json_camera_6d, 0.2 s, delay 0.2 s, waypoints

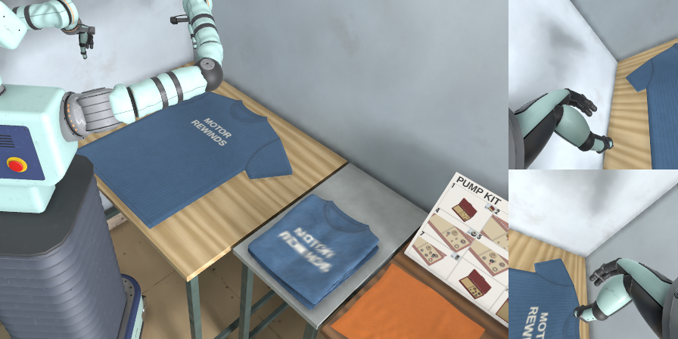R -209 -448 1600, -5 72 69, -14 -69 71, 50, tips 13 8 105, 18 71 106, 4 70 105. L -551 -393 1517, -5 72 69, 0 70 -72, 50, tips 13 -8 105, 18 -71 106, 4 -70 105. Base. Camera 1174, 5 -72 -69
{"right": {"position": [-0.209, -0.448, 1.600], "rotation": [-0.989, 0.067, -0.135, -0.143, -0.692, 0.708], "gripper": 0.050, "thumb": [0.013, 0.008, 0.105], "index": [0.018, 0.071, 0.106], "middle": [0.004, 0.070, 0.105]}, "left": {"position": [-0.551, -0.393, 1.517], "rotation": [0.999, 0.037, 0.037, 0.001, 0.696, -0.718], "gripper": 0.050, "thumb": [0.013, -0.008, 0.105], "index": [0.018, -0.071, 0.106], "middle": [0.004, -0.070, 0.105]}, "base": [0.000, 0.000, 0.000]}

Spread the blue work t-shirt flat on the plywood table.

{"right": {"position": [-0.212, -0.440, 1.607], "rotation": [-0.989, 0.073, -0.129, -0.143, -0.692, 0.707], "gripper": 0.049, "thumb": [0.013, 0.008, 0.105], "index": [0.018, 0.071, 0.106], "middle": [0.004, 0.070, 0.105]}, "left": {"position": [-0.554, -0.385, 1.523], "rotation": [0.999, 0.035, 0.035, 0.001, 0.696, -0.718], "gripper": 0.050, "thumb": [0.013, -0.008, 0.105], "index": [0.018, -0.071, 0.106], "middle": [0.004, -0.070, 0.105]}, "base": [0.000, 0.000, 0.000]}
